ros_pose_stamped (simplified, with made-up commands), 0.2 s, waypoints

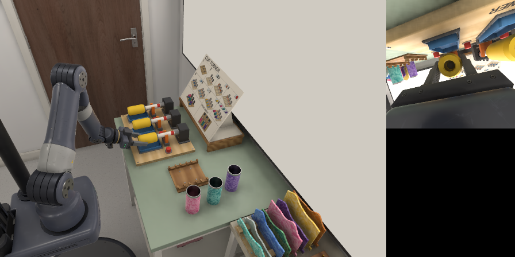R 428 301 73, 90 0 -44, 1 100 0, 50. Base. Camera 255 -669 977, 31 70 -65, 93 -37 5
pose: {position: {x: 0.4283, y: 0.3009, z: 0.0731}, orientation: {x: 0.004, y: 0.847, z: 0.000, w: 0.531}}
gripper: {position: 0.0499}
base: {forward: 0.0000, left: 0.0000, turn_left: 0.000}

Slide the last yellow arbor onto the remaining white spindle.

pose: {position: {x: 0.4331, y: 0.3011, z: 0.0724}, orientation: {x: 0.002, y: 0.849, z: 0.003, w: 0.528}}
gripper: {position: 0.0843}
base: {forward: 0.0002, left: 0.0002, turn_left: 0.000}
